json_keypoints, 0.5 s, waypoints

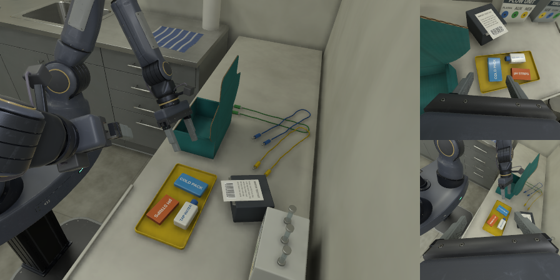R 400 -72 364, -18 71 -68, 83 48 28, 110. L 438 233 134, 53 -28 -80, -26 -95 16, 74. Base. Camera 714 -368 720, -23 72 -66, 93 36 6
{"right": {"points": [421.2, -157.2, 446.3, 345.7, -103.6, 346.0, 453.5, -40.8, 382.7]}, "left": {"points": [374.2, 266.5, 229.5, 426.2, 188.1, 141.3, 450.7, 277.6, 126.3]}, "base": [0.0, 0.0, 0.000]}

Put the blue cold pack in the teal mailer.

{"right": {"points": [422.1, -157.9, 446.0, 346.6, -104.2, 345.8, 454.4, -41.5, 382.6]}, "left": {"points": [424.0, 189.1, 190.2, 472.2, 134.9, 83.7, 484.4, 228.1, 83.3]}}
